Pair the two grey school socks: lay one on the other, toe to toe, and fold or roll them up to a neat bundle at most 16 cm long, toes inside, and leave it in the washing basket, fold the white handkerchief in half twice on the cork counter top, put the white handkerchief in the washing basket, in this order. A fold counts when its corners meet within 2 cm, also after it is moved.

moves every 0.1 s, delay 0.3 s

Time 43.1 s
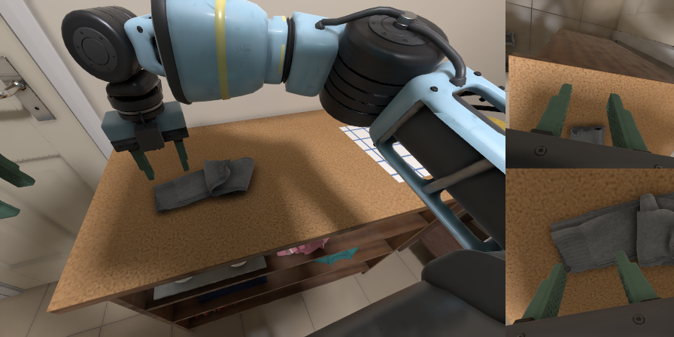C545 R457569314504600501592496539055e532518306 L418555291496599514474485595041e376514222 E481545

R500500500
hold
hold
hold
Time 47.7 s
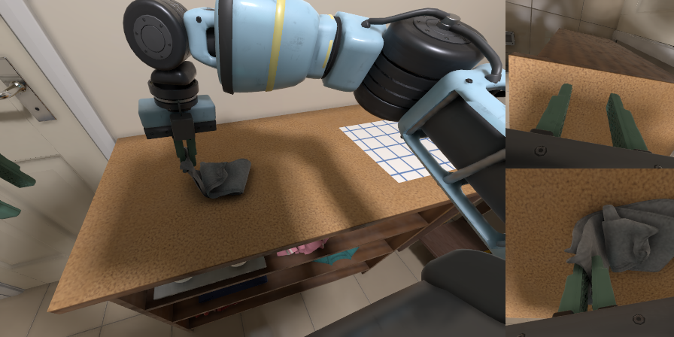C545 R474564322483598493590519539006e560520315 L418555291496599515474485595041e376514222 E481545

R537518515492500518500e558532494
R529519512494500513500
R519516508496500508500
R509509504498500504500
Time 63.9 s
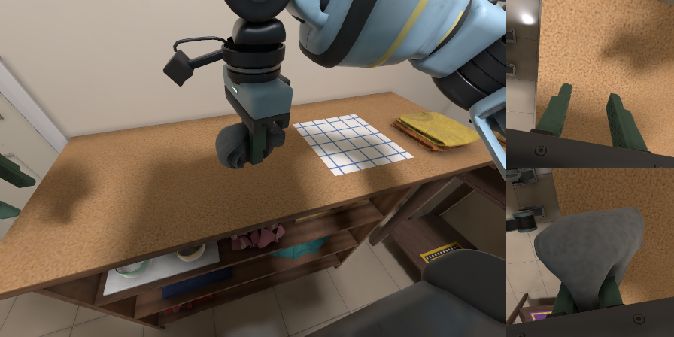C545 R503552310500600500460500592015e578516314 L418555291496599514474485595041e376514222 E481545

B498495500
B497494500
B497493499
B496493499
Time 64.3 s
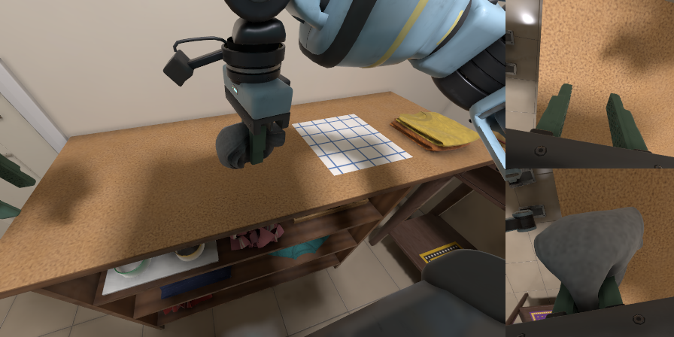C545 R503552310500600500460500592015e579516314 L418555291496599515474485595041e376514222 E481545

B496492499
B496491499
B496491499
B495491499
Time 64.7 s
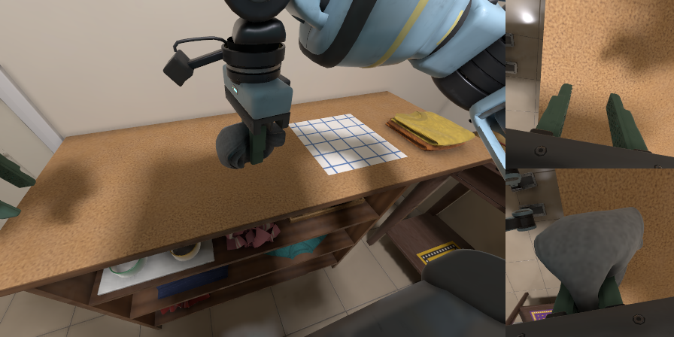C545 R503552310500600500460500592015e579516314 L418555291496599514474485595041e376514222 E481545

B495491499
B496491500
B496491500
B496492499
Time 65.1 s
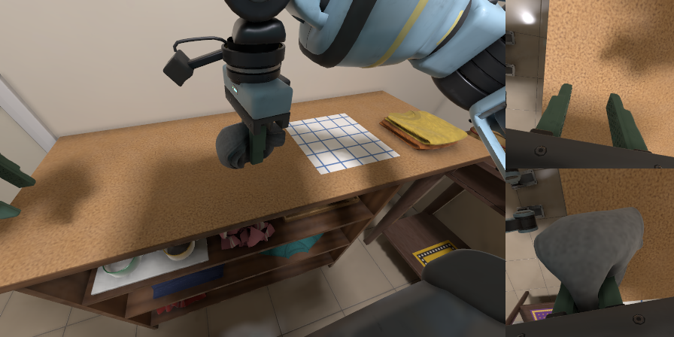C545 R503552310500600500460500592015e579516314 L418555291496599514474485595041e376514222 E481545

B496492499
B496493499
B497494499
B497495499
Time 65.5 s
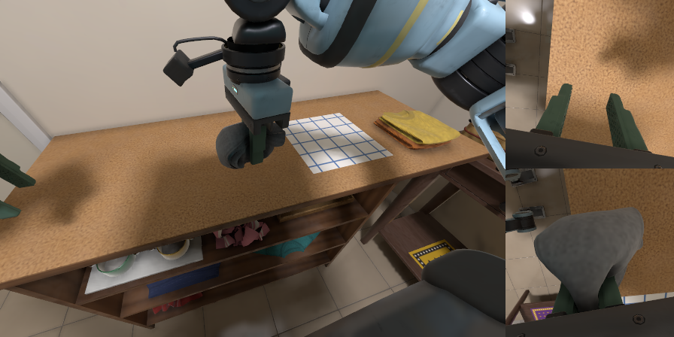C545 R503552310500600500460500592015e579516314 L418555291496599514474485595041e376514222 E481545

B498495500
B498496500
hold
hold
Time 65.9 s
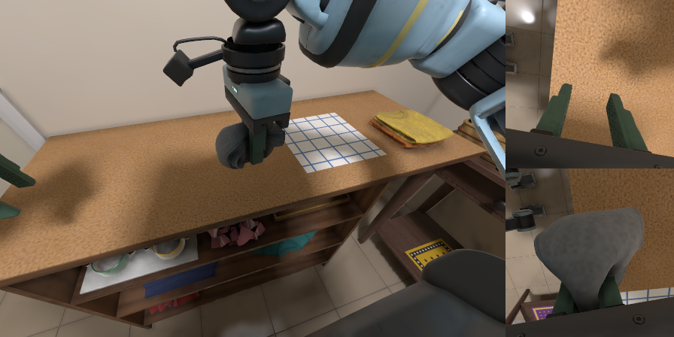C545 R503552310500600500460500592015e579516314 L418555291496599514474485595041e376514222 E481545

B500500500
B499498500
B499497500
B498496500
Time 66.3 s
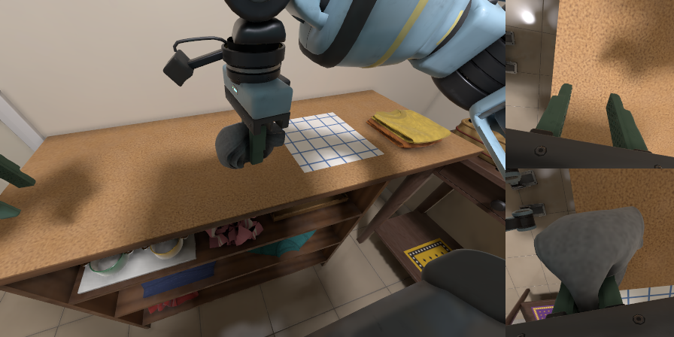C545 R503552310500600500460500592015e578516314 L418555291496599514474485595041e376514222 E481545

B497495499
B497493499
B497492499
B496492499
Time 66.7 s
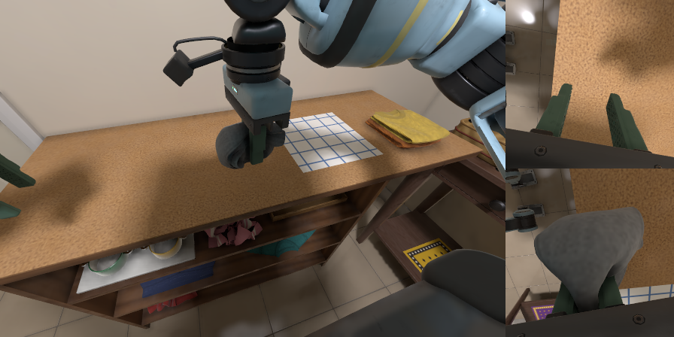C545 R503552310500600500460500592015e579516314 L418555291496599514474485595041e376514222 E481545

B495492499
B495491500
B496491500
B496491499
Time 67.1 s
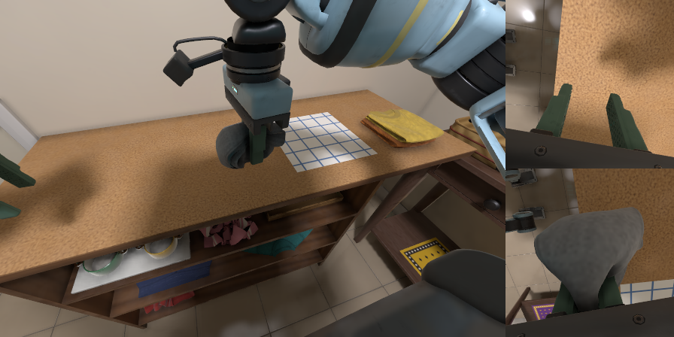C545 R503552310500600500460500592015e579516314 L418555291496599514474485596041e376514221 E481545

B496491499
B495491499
B495492499
B496492499
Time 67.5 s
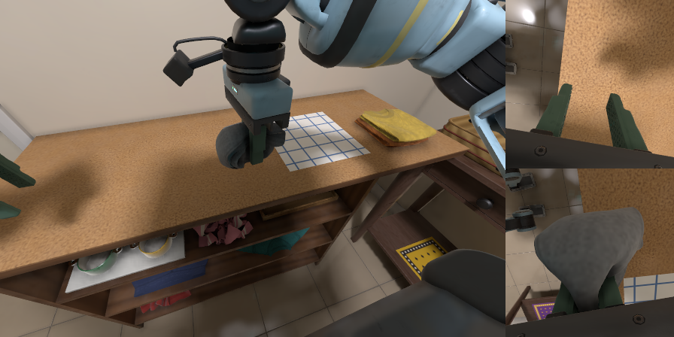C545 R503552310500600500460500592015e579516314 L418555291496599514474485596041e376514222 E481545

B497493499
B497494500
B498495500
B498496500
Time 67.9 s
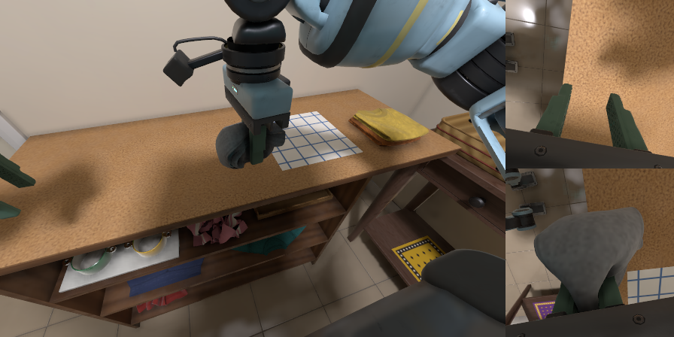C545 R503552310500600500460500592015e579516314 L418555291496599515474485595041e376514222 E481545

hold
B499499499
hold
B500499500
